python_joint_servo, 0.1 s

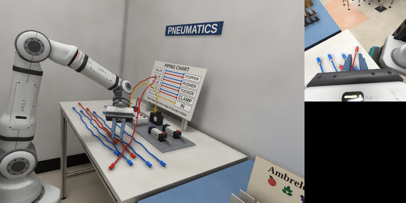R joints 31 3 117 -38 88 -48, 261 -283 915, -62 -34 -70, -47 88 -1, 20. Torso joints 253. Base. Camera -343 -658 1240, 90 37 -24, 40 -91 11
arm.servo_j([0.548, 0.049, 2.034, -0.661, 1.536, -0.836])
arm.gripper.move(0.020)
torso.move(0.253)
base.move(0.000, 0.000, 0.000)

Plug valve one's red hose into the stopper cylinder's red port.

arm.servo_j([0.544, 0.085, 2.077, -0.692, 1.503, -0.807])
